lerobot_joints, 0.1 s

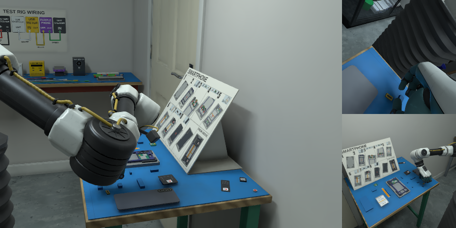R joints -4 64 120 101 -105 -109, 269 -341 27, 7 8 -99, -78 63 0, 8, tips 17 31 107, 18 63 107, 6 43 74, -10 40 66, -22 39 60. Torso joints 321. Base. Camera -452 -801 480, 89 35 -28, 38 -93 4
{"j1.pos": -3.5, "j2.pos": 63.9, "j3.pos": 120.1, "j4.pos": 100.9, "j5.pos": -105.2, "j6.pos": -108.6, "grip.pos": 8, "thumb_x.pos": 17.3, "thumb_y.pos": 30.6, "thumb_z.pos": 106.6, "index_x.pos": 17.9, "index_y.pos": 63.2, "index_z.pos": 107.5, "middle_x.pos": 6.4, "middle_y.pos": 43.2, "middle_z.pos": 74.3, "ring_x.pos": -9.8, "ring_y.pos": 40.1, "ring_z.pos": 66.4, "little_x.pos": -21.7, "little_y.pos": 38.6, "little_z.pos": 59.7, "t1.pos": 320.5, "forward.pos": 0.0, "left.pos": 0.0, "turn_left.pos": 0.0}

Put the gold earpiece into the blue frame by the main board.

{"j1.pos": -5.0, "j2.pos": 64.1, "j3.pos": 119.6, "j4.pos": 100.1, "j5.pos": -103.8, "j6.pos": -109.7, "grip.pos": 8, "thumb_x.pos": 17.3, "thumb_y.pos": 30.5, "thumb_z.pos": 106.7, "index_x.pos": 17.9, "index_y.pos": 63.3, "index_z.pos": 107.4, "middle_x.pos": 6.3, "middle_y.pos": 44.1, "middle_z.pos": 74.7, "ring_x.pos": -9.9, "ring_y.pos": 40.9, "ring_z.pos": 65.9, "little_x.pos": -21.0, "little_y.pos": 39.3, "little_z.pos": 58.9, "t1.pos": 320.5, "forward.pos": 0.0, "left.pos": 0.0, "turn_left.pos": 0.0}
